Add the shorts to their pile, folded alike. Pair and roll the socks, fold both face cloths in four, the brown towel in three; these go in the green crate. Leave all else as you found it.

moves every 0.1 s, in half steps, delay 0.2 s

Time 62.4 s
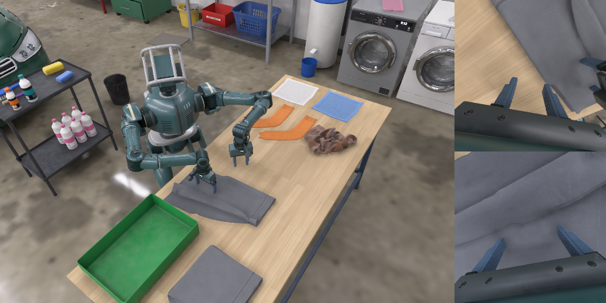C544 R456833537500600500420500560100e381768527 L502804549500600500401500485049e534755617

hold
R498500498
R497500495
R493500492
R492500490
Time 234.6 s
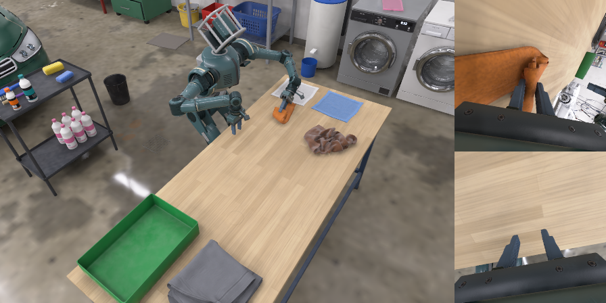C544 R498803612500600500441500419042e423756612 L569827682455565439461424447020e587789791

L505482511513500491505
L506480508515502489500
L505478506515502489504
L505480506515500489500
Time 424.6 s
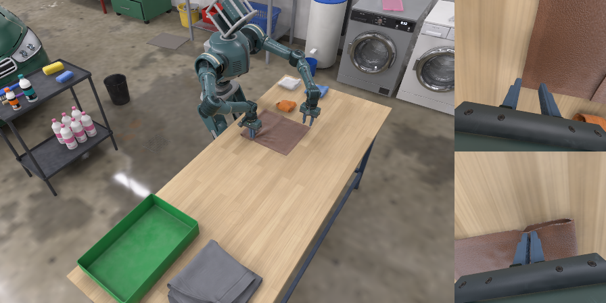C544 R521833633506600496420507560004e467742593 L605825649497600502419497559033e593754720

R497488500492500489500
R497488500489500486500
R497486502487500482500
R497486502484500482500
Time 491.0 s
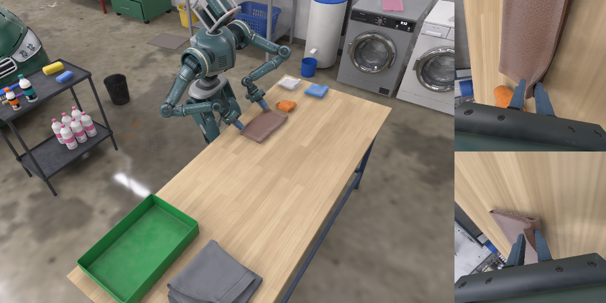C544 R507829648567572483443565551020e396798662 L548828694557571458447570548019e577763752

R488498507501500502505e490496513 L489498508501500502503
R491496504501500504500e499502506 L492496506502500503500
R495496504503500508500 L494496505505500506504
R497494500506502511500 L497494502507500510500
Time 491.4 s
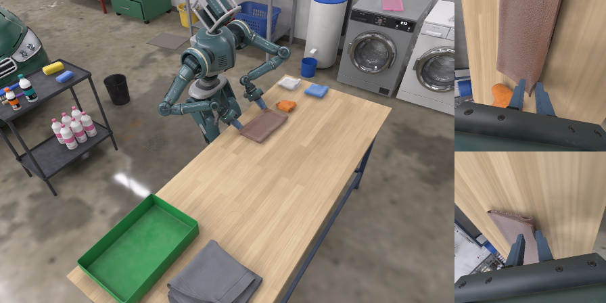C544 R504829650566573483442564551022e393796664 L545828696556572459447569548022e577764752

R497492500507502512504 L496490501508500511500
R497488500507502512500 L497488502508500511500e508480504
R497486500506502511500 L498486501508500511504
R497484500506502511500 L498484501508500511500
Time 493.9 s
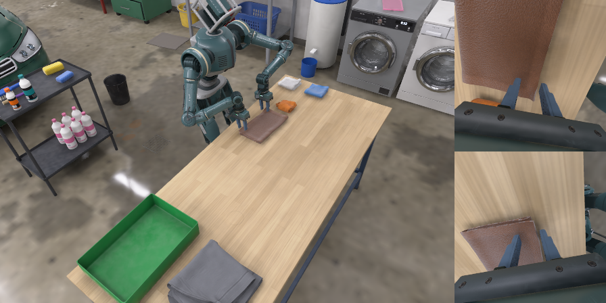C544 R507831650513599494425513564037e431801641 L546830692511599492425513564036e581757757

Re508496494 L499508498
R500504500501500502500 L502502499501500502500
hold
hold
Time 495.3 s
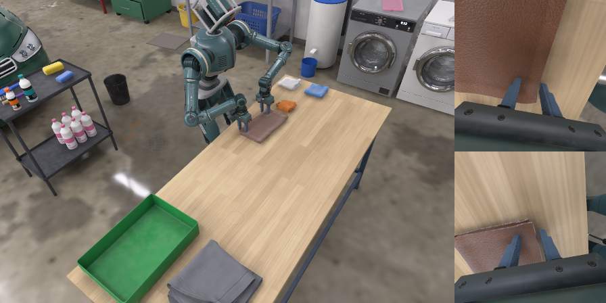C544 R508834650506600496424507565037e434800639 L546834692505600496424507565036e580759756

hold
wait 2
R502504499500500500496 L502502499500500500496
R503504498 L503504498
R503504498501500502494 L503504498500500500490
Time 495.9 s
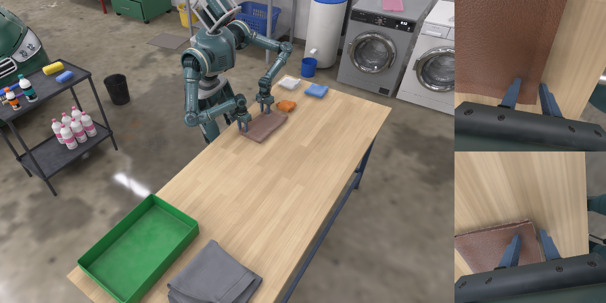C544 R508834650506600495424507565037e434800639 L546834692506600496424507565036e580759756

R503502498 L505504496500500500490
R503504498501500502494 L505502496500500500490
R503504498 L505504496500500500490
R502504499501500502495 L503504498501500502490
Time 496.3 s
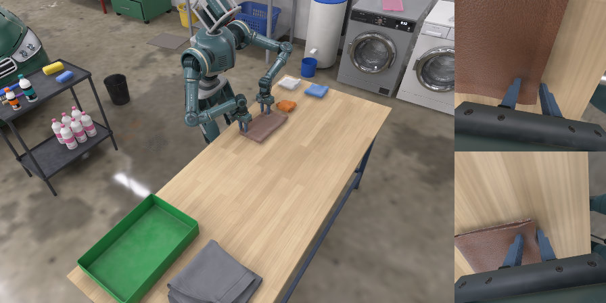C544 R508834650506600495424507565028e434800639 L547834691506600495424507565034e580759756

R503504498 L503504498
R503506498500500500495 L503504498501500502494
R503504498500500500500 L503506498
R502504499501500502493 L502506499502500499493
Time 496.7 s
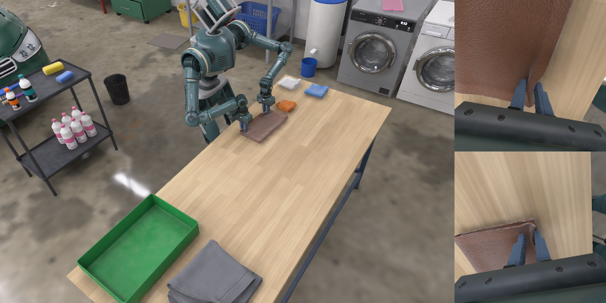C544 R509834649506600496424507565017e435800639 L548834690506600495424507565017e580759756

R502506499501500502493 L502504499502500499493
R500506500 L500504500501500502494
L500504500501500502494
L501506502500500500495
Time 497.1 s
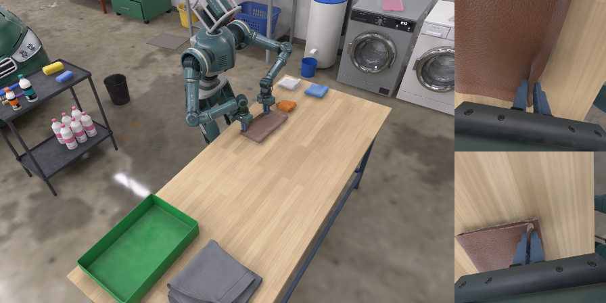C544 R510834649506600495424507565004e435800639 L548834690506600496424508565011e580759756

hold
R500504500
hold
hold
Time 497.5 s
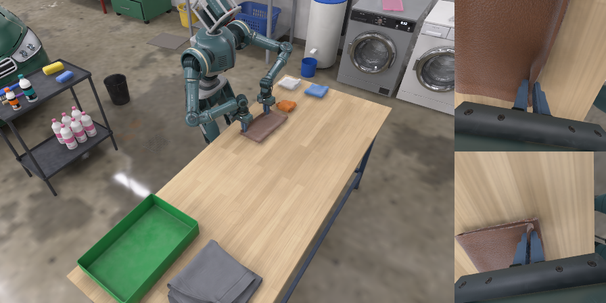C544 R510834649506600495424507565004e435800639 L548834690506600495424508565010e580759756

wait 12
R498506501
hold
hold
hold
hold
R500504500
hold
hold
R498506501
hold
hold
hold
hold
R500504500
hold
hold
R498506501
hold
hold
hold
hold
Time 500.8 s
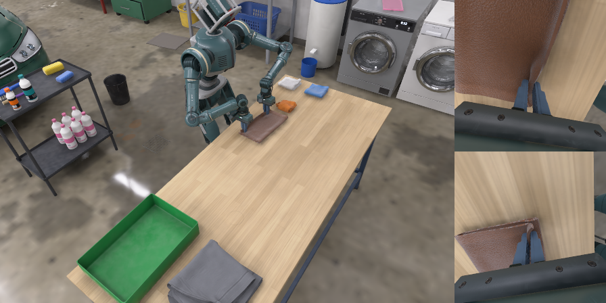C544 R510834649506600495424507565004e435800639 L548834690506600495424508565010e580759756

hold
R500504500
hold
hold
R498506501
hold
hold
hold
R500504500
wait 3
R500500500499500498503
R500500500499500498509e494490489
R498500501499500498500e492486483
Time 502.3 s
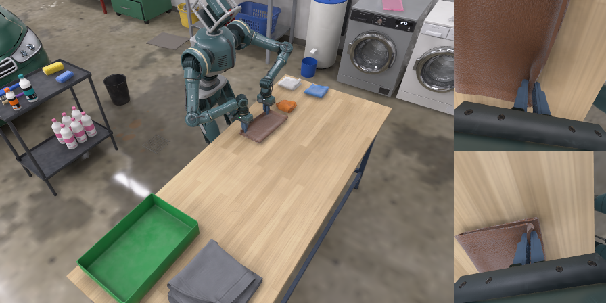C544 R510834649506600495424508565005e436800639 L548834690506600495424508565010e580759756

R497498500498500497511e491486484
R497496502498500494500e488488487 L500506500
R495494504497500492513e485486486
R495494504494500492500e483486488
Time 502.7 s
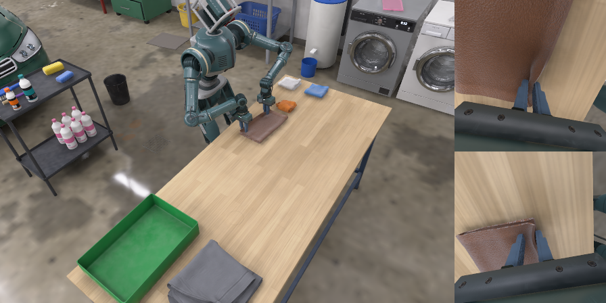C544 R509833649509599493424511565024e433797635 L548834690506600495424508565010e580759756

R495494504494500492507e484488489
R498498504494500492500e485492494
R498502501495500494500e487496500
R500506500496500495500e488500501
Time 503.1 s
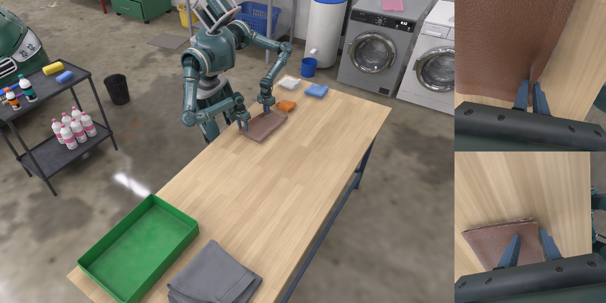C544 R508832650515598489425519564040e430794633 L548834690506600495424508565010e580759756

R500510500496500495500
R500510500
R500508497498500497503 L501506502
R500506500
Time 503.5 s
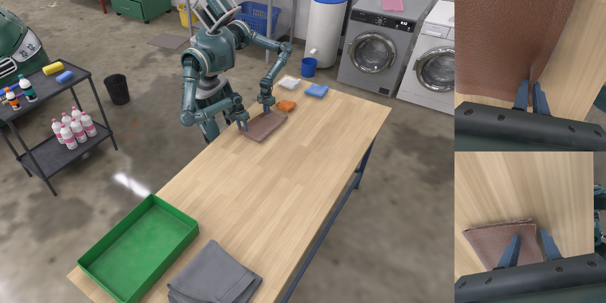C544 R508834650518597487426523564040e428794633 L548834690506600495424508565010e580759756

R500504500
hold
hold
hold
hold
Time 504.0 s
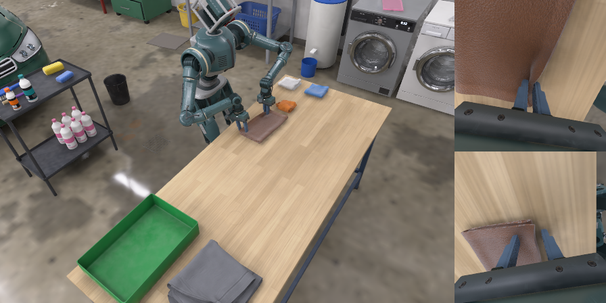C544 R508834650519597486426524563043e427794634 L548834690506600495424508565010e580759756

hold
R502504499
hold
R502506499
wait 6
R502506499500500500494
R503506498
R506506495499500498491
R506504495
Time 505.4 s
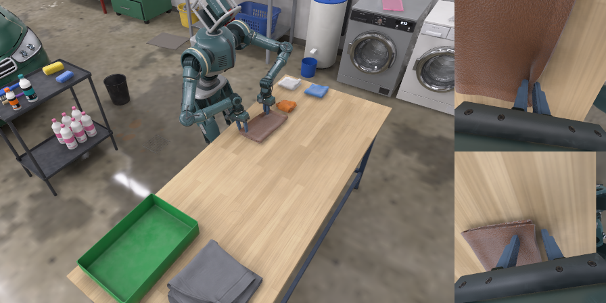C544 R508835650519597486426523563041e428794634 L548834690506600495424508565010e580759756

R505504496499500498494
R506504495498500497500
R505504496498500497494
R505504496496500495500
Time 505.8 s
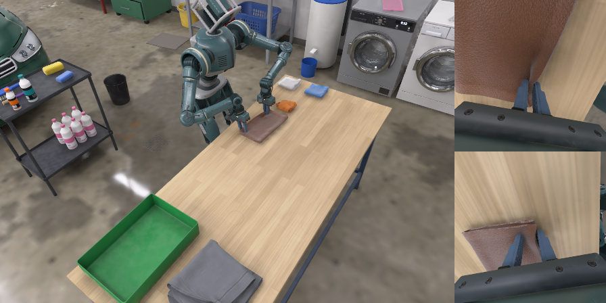C544 R509835649519597485427524563027e428794634 L548834690506600495424508565010e580759756

R503506498496500495492
R502506496496500495500
R500508497498500497494
R502506496495500496500
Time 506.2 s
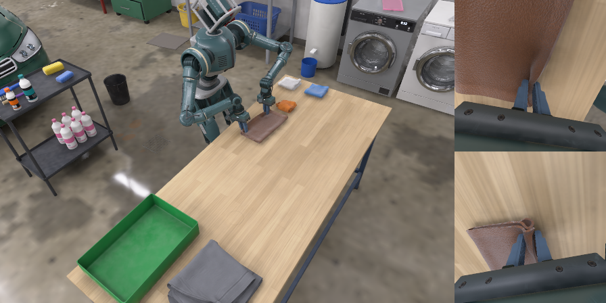C544 R510835648523596483428529563018e427794634 L548834690506600495424508565010e580759756

R500506497496500498492
R500508497499500498492
R499508498501500502495
R497508500501500502495
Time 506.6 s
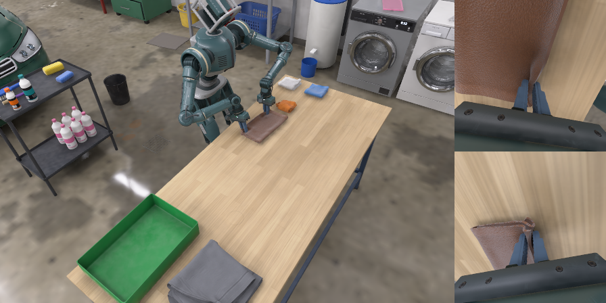C544 R511834648527594480429534561011e426794634 L548834690506600495424508565010e580759756

R497508500500500503495
R497508500500500503495
hold
hold
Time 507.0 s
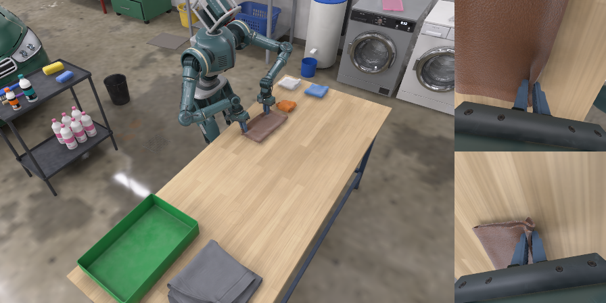C544 R511834648528594479429534561009e426794634 L548834690506600495424508565010e580759756

R497504500504500505500 L501502502
R497500500506500508500 L501496502
R499496498507500510500 L503492500503500500500
R500490500507500510500 L503486500
R500486500508500511500 L502482499
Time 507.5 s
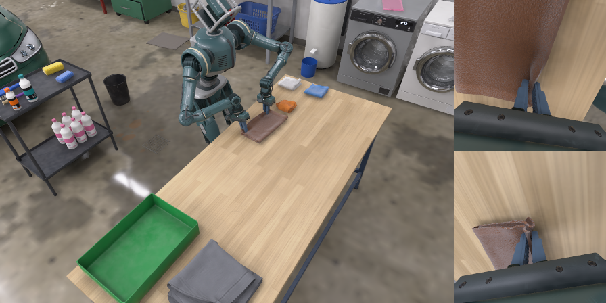C544 R511834648526595481428532562008e427794634 L548834690506600495424508565009e580759756

R502482499508500511500e526490485 L502478499
R503478498508500511500e527484480 L503476498
R505476496508500511500e529480478 L505472496
R505474496508500511500e530476477 L505472496
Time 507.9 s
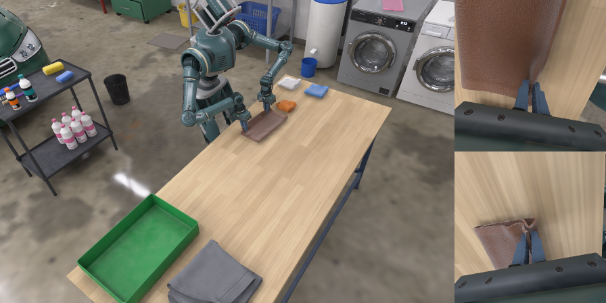C544 R511830647518598487426522564007e433792630 L548829690506600496424507565008e581756756

R505472496507500510500e529474476 L505474496
R506472495507500510500e527476480 L506474495
R506474495507500510500e525478484 L506474495
R505478496506500508500e522480486 L506478495
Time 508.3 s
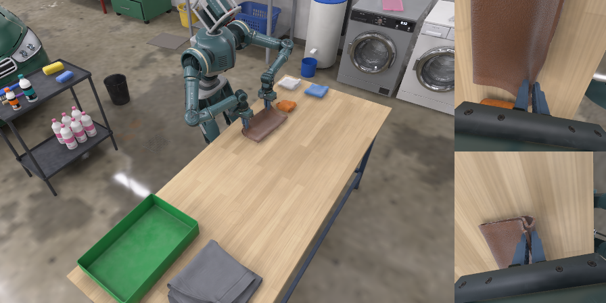C544 R512825647511599492425513564007e437788627 L549824689506600496424507565008e581754756

R505482496505500506500e518484487 L505484496
R503490498e510490493 L503490498
hold
hold
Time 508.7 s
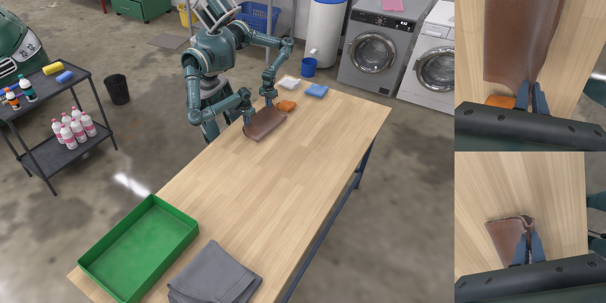C544 R513820646505600496424506565007e442784623 L551819688506600496424507565008e582751756

hold
R500500500
hold
R500498500
R503492498 L503492498
R508482494e512484489 L508482494501500502500
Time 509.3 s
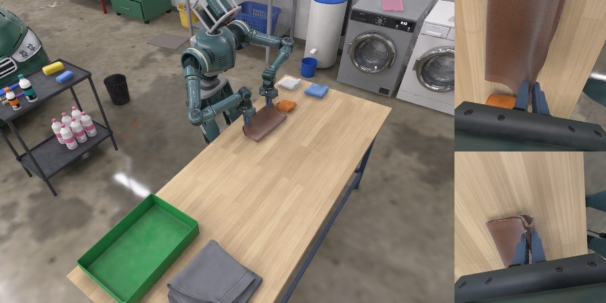C544 R513820646505600497424506565007e442783623 L551819688506600496424507565008e582751756

R513474490e517472482 L513474490
R514472489e518466481 L514472489501498502500
R517468490501498502500e520462480 L516470488
R519464488e523460480 L518466487
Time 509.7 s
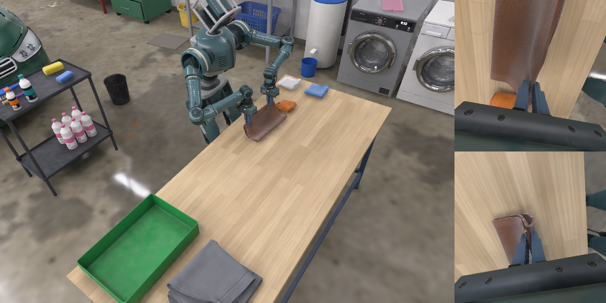C544 R516815644505600497424506565007e445778620 L553814686505600497424506564008e582749755

R519462486e521458482 L519464486500498500500
R521462484e520458483 L519462486
R521462484500498500500e521458484 L519462486501498502500
R522460486e522456486 L521462484
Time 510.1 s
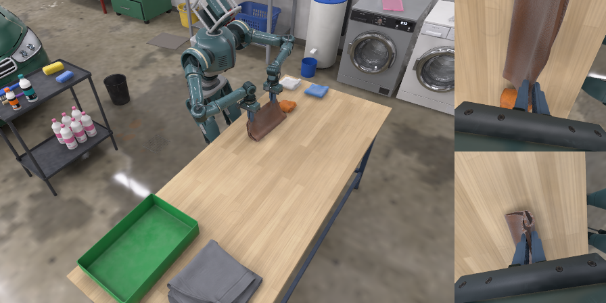C544 R520808641504600497423505564007e449772617 L557807684505600497423506564008e582746755

R521462484501498502500e522458489 L519462486
R521462484e517458490 L519464486
R520466487e517460492 L518468487501498502500
R520468487e516468495 L518470487
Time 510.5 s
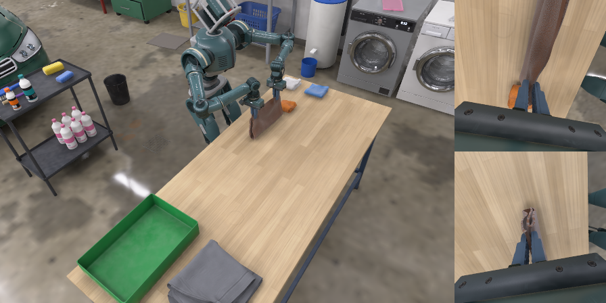C544 R524800638503600497422504563007e453763614 L561799680504600497423505563008e582742753

R518472487501498502500e515472496 L516472488
R514476489e512470496 L516474491
R513478490e510474497 L512478493500498500500
R510482493 L508484494
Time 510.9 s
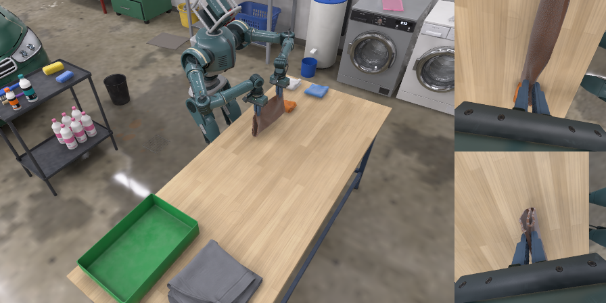C544 R528793635503600498422504562007e457755613 L565792678503600498422504563008e582738752

R506490495 L505490494
hold
hold
hold
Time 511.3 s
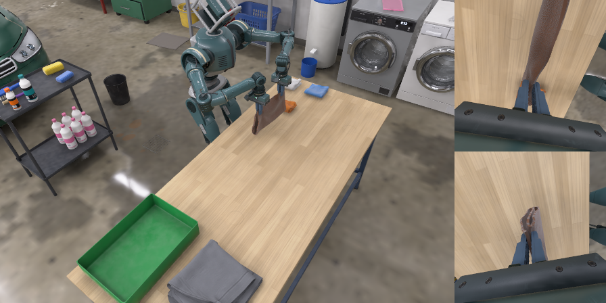C544 R530790634503600498422504562007e459751612 L566789676503600498422504562008e581737751

hold
hold
hold
hold
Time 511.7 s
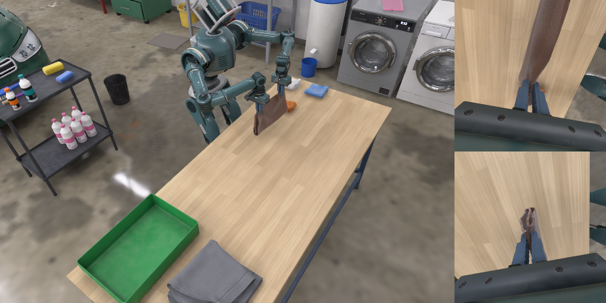C544 R530790634503600498422504562007e459751612 L566789676503600498422504562008e581737751

hold
hold
hold
hold
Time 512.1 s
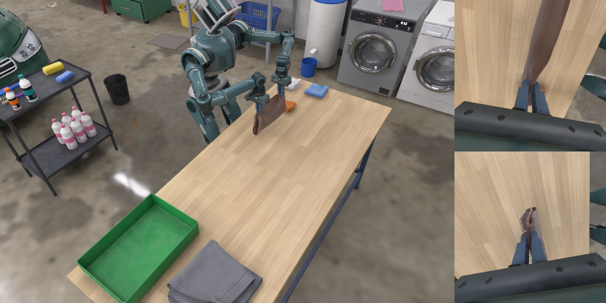C544 R530790634503600498422504562007e459751612 L566789676503600498422504562008e581737751

R502488499 L502488499
R505476496501498502500e506476498 L503476498
R506466495e505464496 L505466496501498502500
R506460495500498500500e506468498 L506462498
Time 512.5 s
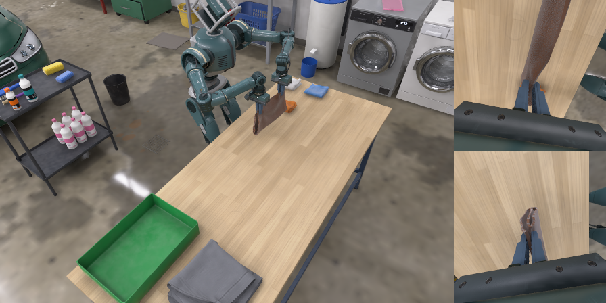C544 R531788633502600498422503562007e459749612 L567787676503600498422504562008e581735751

R506456495500498500500e510466500 L506456495500498500500
R508452494e507456500 L506452495e496486495
R510452493500498500500e506452501 L506454495502498499500e494478492
R510452493e507456502 L506454495e494470495
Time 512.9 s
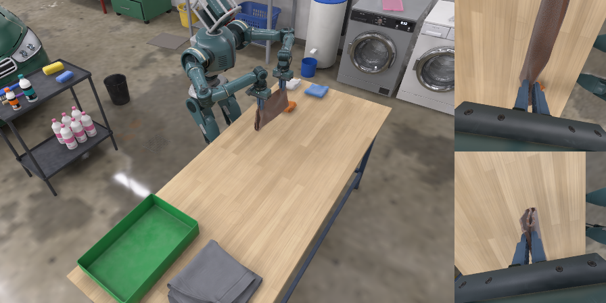C544 R532780632502600498421503561007e460744612 L568779675502600498421503561008e581732750

R507454492500498500500e508460504 L506454495500498500500
R505460494501498502500e505468504 L505458496500498500500
R506466495e502470503 L506466498
R506472495500498500500e500472503 L505472496500498500500
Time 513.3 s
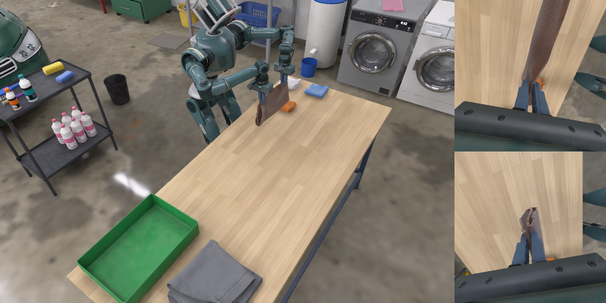C544 R534770630503600498420503560007e462734612 L569769674503600498420503560008e579727749

R503484498 L502486499
hold
hold
hold
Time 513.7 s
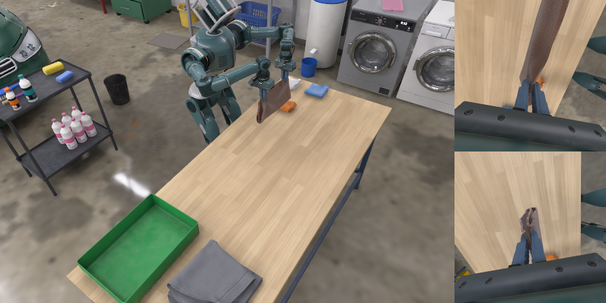C544 R535765630502600498420503559007e463729613 L570764674503600499420503559008e578724748

E489500
E464500
E430500
E398500
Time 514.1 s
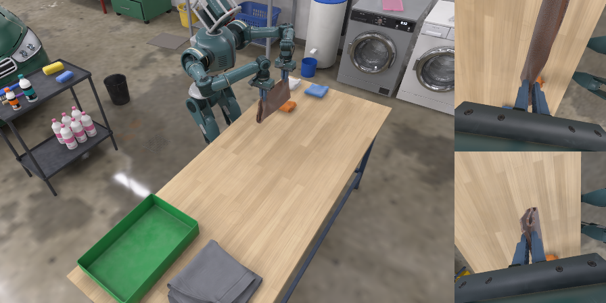C544 R535765630502600498420503559007e463729613 L570764674503600499420503559008e578724748

E375500
E368500
E376500
E398499
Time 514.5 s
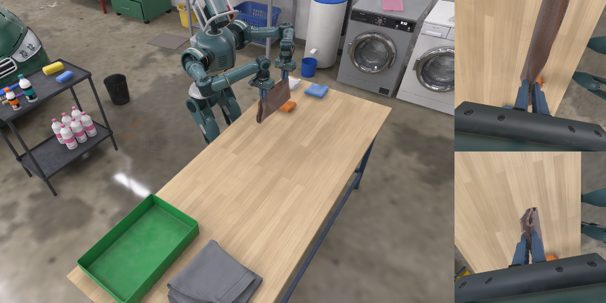C544 R535765630502600498420503559007e463729613 L570764674503600499420503559008e579724748

E432499
hold
hold
hold
